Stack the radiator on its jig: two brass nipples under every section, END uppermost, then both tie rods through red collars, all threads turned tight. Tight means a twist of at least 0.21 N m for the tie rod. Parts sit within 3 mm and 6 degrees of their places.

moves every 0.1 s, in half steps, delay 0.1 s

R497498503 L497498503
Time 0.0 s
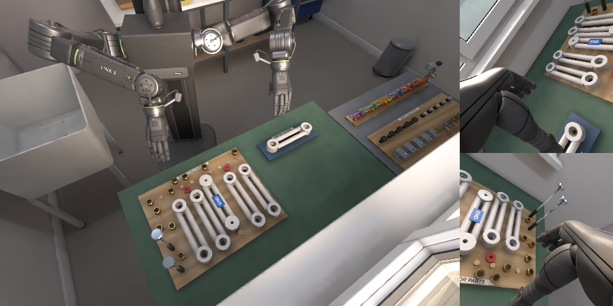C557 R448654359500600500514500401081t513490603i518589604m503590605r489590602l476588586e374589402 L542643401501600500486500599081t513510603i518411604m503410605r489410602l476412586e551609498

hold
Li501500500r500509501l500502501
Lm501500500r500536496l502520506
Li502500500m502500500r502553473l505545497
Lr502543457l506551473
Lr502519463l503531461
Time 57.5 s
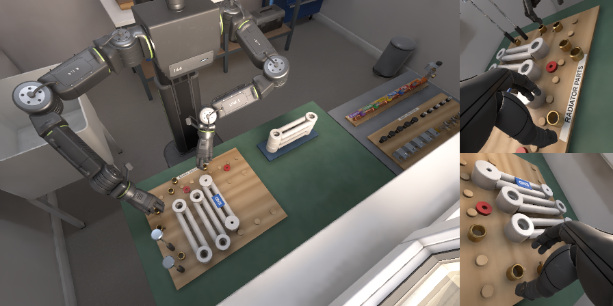C557 R433695320500600500595500469054t513506605i520572606m505572606r492534555l482533550e363616371 L475695369501600500514500599055t512495605i520427606m505427605r492467555l482467550e543627425

L503498503
hold
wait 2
R500524500t500502500i500499500m500497500 L504526499t500497500i500502500m500503500e494510500
R501550499t500504500i500497500m500495500 L504550496499500501500t500495500i500504500m500505500e490524502
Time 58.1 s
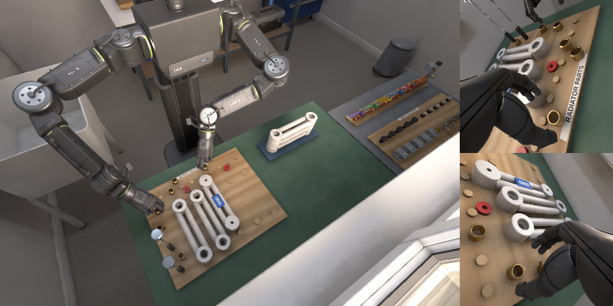C557 R433695320500600500595500469054t513506605i520572606m505572606r492534555l482533550e363616371 L475695369501600500514500599055t512495605i520427606m505427605r492467555l482467550e543627425

R501564499t500504500m500495500 L506566497i500504500m500505500
R501560501t500504500i500497500m500494500 L503560500t500496500i500505500m500505500
R501538501500500500500t500504500i500496500m500494500 L501540501t500496500i500505500m500505500
R500518503t500504500i500496500m500494500 L500518503t500496500i500505500m500505500
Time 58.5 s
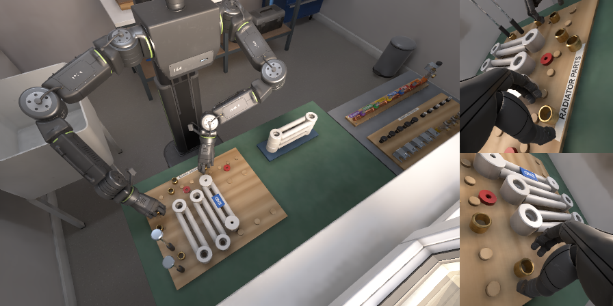C557 R434704320500600500595500469046t513510605i520570606m505567606r492534555l482533550e366619368 L476704368500600500514500599045t513490605i520432606m505433605r492467555l482467550e542632426

Rt500504500i500495500m500494500 Lt500496500i500505500m500505500
Rt500504500i500494500m500494500 Lt500496500i500506500m500505500
Rt500504500i500494500m500494500 Lt500496500i500506500m500505500
Rt500505500i500493500m500494500 Lt500496500i500506500m500505500
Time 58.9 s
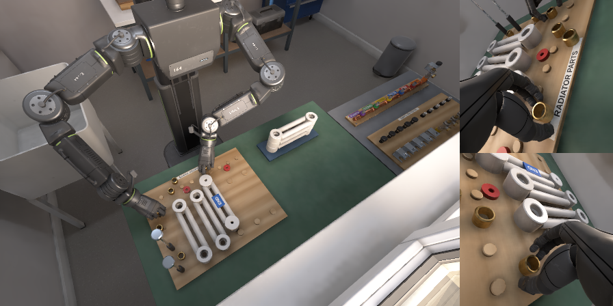C557 R433707320500600500595500469034t513514605i520564606m505559606r492534555l482533550e367620368 L476707368500600500514500599034t513485605i520439606m505439605r492467555l482467550e541634426

Rt500505500i500493500m500494500 Lt500495500i500506500m500505500
Rt500505500i500493500m500494500 Lt500495500i500506500m500505500
Rt500503500i500493500 Lt500495500i500506500m500505500
Rt500500499i500493499m500499499 Lt500500499i500501500m500505500
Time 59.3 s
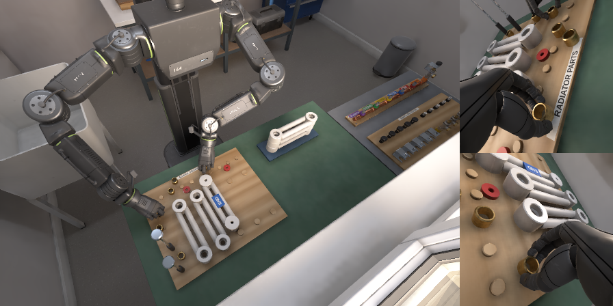C557 R433707320500600500595500469023t513519605i520555606m505553606r492534555l482533550e367620368 L476707368500600500514500599022t513481605i520446606m505445605r492467555l482467550e541634426

Rt500504499i499497499m500497498 Lt500494499i499503499m500501499
Rt500511498i499497499m500495498l501500499 Lt501488497i499505498m500503498r500499498l500500498
Rt501516497i499496498m500494498r500500497l501500498 Lt501484496i499507497m500504497r500500497
R500494503t501514497i499495498 L500494503t501488497i499506498m500504498l501500498
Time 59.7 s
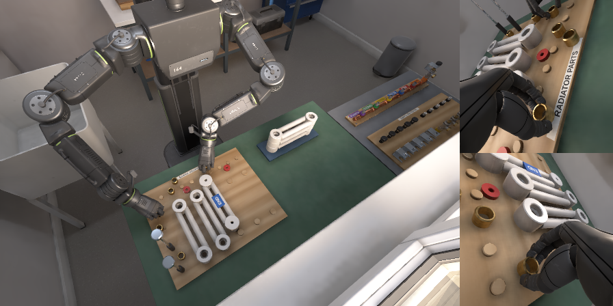C557 R433707320500600500595500469020t513518605i520552606m505551605r492534555l482533550e367620368 L476707368500600500514500599020t512480605i520447606m505447605r492466555l482467550e541634426

R501472504i499494498m499493497l501500498 L500476503i499507498r500500498l501499498
R507448507r500500498l500500498 L506454506m500505499r500500498
R532430522500498500500r500500498 L527432515500498500500r500500498l500500498
R557426541500496500500r500500498l500500498 L554422527500494500500e557442524
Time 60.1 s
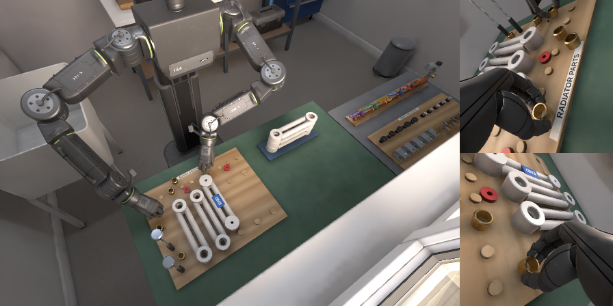C557 R434703320500600500595500469019t513520605i520552605m505551606r492534552l483533547e366619368 L476703368500600500514500599020t512479604i520447606m505447605r492466552l482466547e542632426

R586436558500494500500 L581426540500490500500t501488498i499508498r500500498l500500498e573440543
R603448569500492500500t501514497i499493498r500500498l500501498 L600436546500488500500t502486497m499506498r500500498e582442559
R612462574500490500500t502515496i498492498m500492497r500500498 L607446550501486501500t502485496i498509497m499507497r500499498l500499498
R613468576500490500500t502517495i498491497m500491496l500501498 L608450552501484501500t502484496
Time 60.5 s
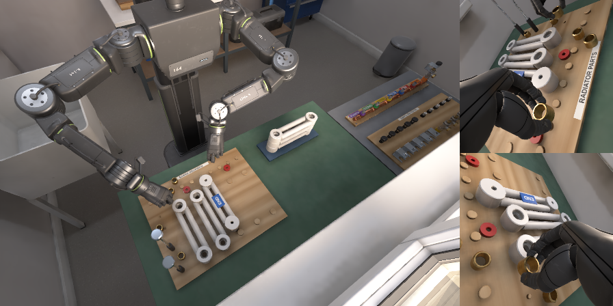C557 R446692328500600500596500472019t513520605i520552606m505551606r492534550l482533545e367615367 L487691374500600499510501600019t512479605i521447606m505447605r492466549l482466545e553623432

R613470576500492500500r499501498 L608450552500482500500r500499499
R613472576501492499500t501514496i499492497m500493497l500501499e569496461 L610452553501482499500l500499499e565456594
R613472576501492499500t501513497i499493498 L611454555501484499500r500499499e560454599
R613472576501492499500t501512497i499494498r500501499 L613456553501484499500e553454604
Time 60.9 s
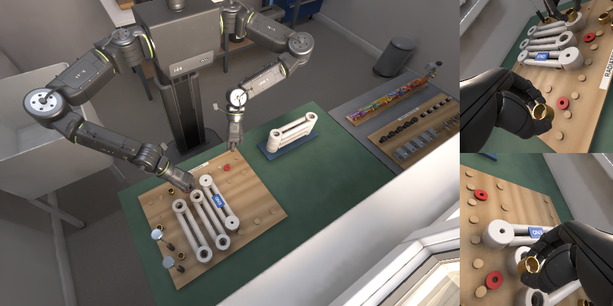C557 R465687340499600500597501477019t513520604i520552605m505551606r491535547l482535543e376615362 L506683382500600499500501600019t513479605i520447606m505448605r492465548l482465543e566616447

R613472576499492499500m500494498 L614460555500484500500e546462611
R613472576499492499500r500501500 L616462553500484500500
R612472577499492499500 L616468556500484500500
R612472577500492500500 L614472555501484501500
